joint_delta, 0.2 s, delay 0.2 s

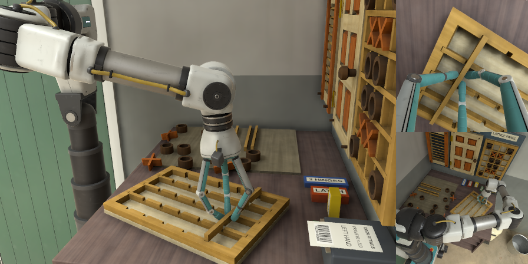R joints 88 68 -104 78 -87 69 37, 550 -459 41, 8 2 -100, -88 47 -6, 13, tips 0 -15 199, 10 7 198, -10 7 198. Torso joints 439. Base. Camera 600 -1120 458, -15 93 -32, 99 14 -4

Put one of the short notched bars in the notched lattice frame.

R507504503505499509501511t500496500i506503501m494503501 B500500500
